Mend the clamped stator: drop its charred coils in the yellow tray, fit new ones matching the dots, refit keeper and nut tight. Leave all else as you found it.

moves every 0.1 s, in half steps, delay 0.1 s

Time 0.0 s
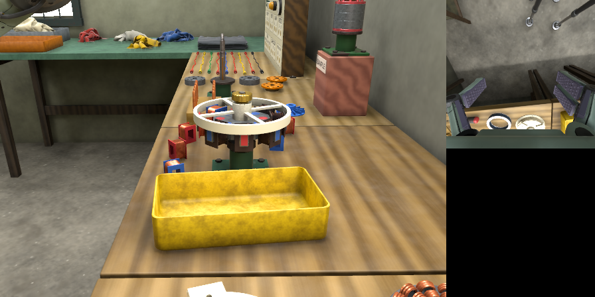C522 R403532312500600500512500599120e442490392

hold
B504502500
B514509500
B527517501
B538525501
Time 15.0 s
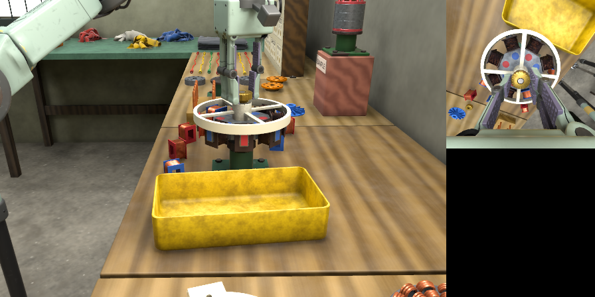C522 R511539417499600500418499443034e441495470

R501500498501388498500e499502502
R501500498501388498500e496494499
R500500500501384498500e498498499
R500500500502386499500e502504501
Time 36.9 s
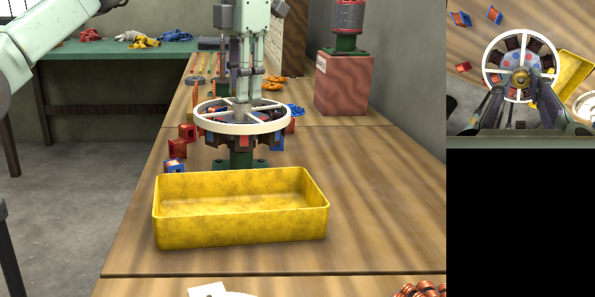C522 R511538417500600500555500417034e440495470

R502494499501384498500e501496498
R502494501500386500500e499492496
R502494501500386500500e502500499
R500498500502392501500e499496498
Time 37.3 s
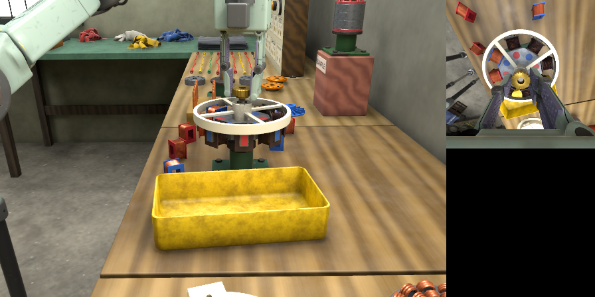C522 R511537417500600500599500486034e440494469

R500498500500412500500
R500498500500438500500
R499498502500468500500
hold
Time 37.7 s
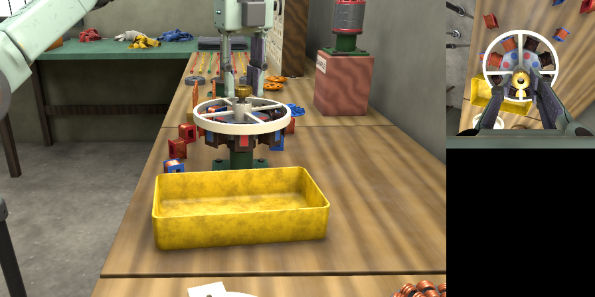C522 R511537417500600500591500541034e439492468

R500500500
hold
R500498500
R500486500
R499474502
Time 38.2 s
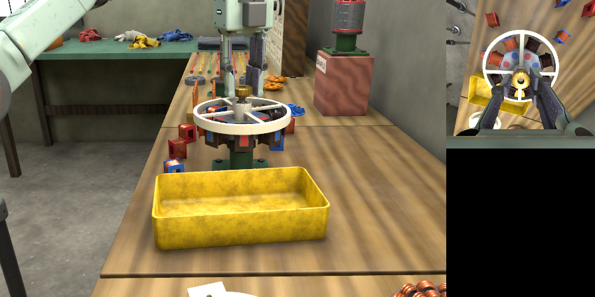C522 R511536417500600500590500543034e439491468

R497472510500502500500e503506503
R494476521500504500500e497514510
R490486545500508500500e483514518
R485496564502512501500e469516525
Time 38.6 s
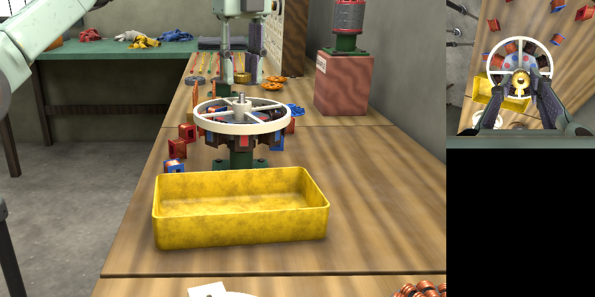C522 R511531420500600500591500541034e438492469

R483500580500516500500
R481504588500518500500
R481520586500518500500
R482542576502518501500
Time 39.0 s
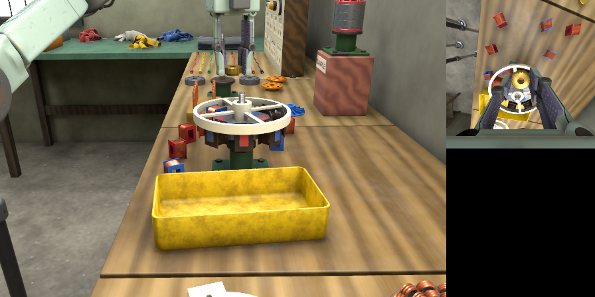C522 R507532437500600500595500530034e430496475

R486566560502518501500
R489582549500518500500
R491592541500518500500
R493596535500518500500
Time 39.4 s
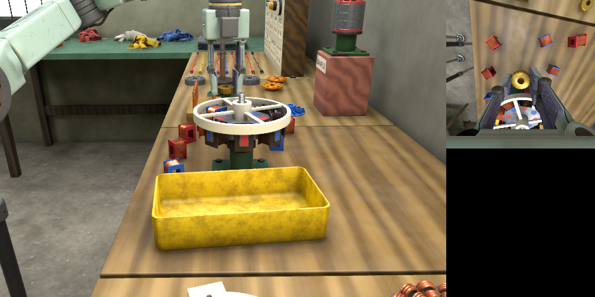C522 R504546450500600500599500517034e423505481

R492596531500518500500
R492590529500518500500e483560518
R494578521502514501500
R497564512
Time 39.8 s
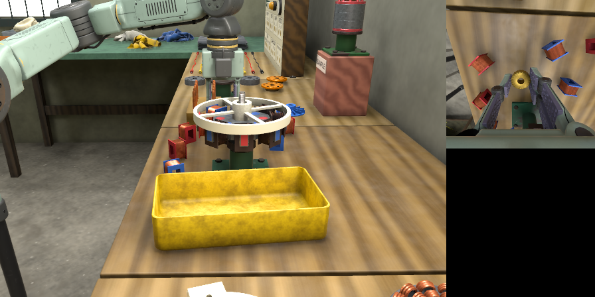C522 R502566456500600500600500504034e418517486

R499542504501502498500
R499524502
R500512500
hold
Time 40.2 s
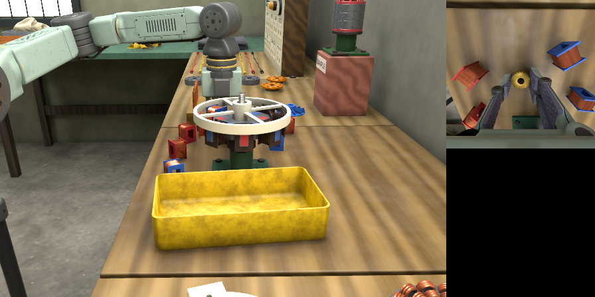C522 R502575457500600500600500502034e417523487

hold
R500500500500500500512
hold
hold
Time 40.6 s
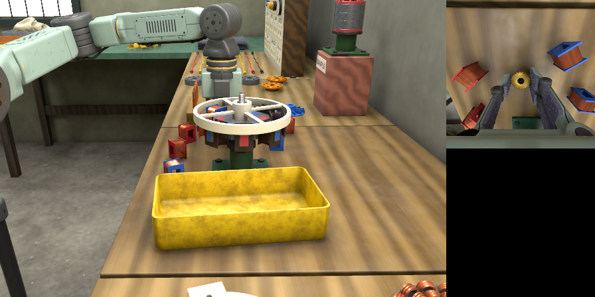C522 R502575457500600500600500502037e417523487

hold
hold
hold
R500492500
R500478500
